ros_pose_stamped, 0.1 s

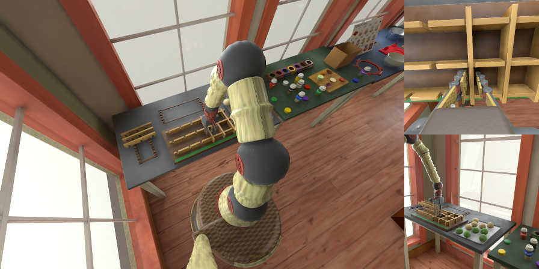R 499 -88 856, 0 0 -100, 5 -100 0, 22. Base. Camera 39 164 1726, 46 -20 -87, -39 -92 0
pose: {position: {x: 0.4991, y: -0.0880, z: 0.8556}, orientation: {x: 1.000, y: 0.023, z: -0.001, w: 0.002}}
gripper: {position: 0.0224}
base: {forward: 0.0000, left: 0.0000, turn_left: 0.000}

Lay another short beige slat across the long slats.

pose: {position: {x: 0.4997, y: -0.0876, z: 0.8767}, orientation: {x: 1.000, y: 0.021, z: -0.001, w: 0.002}}
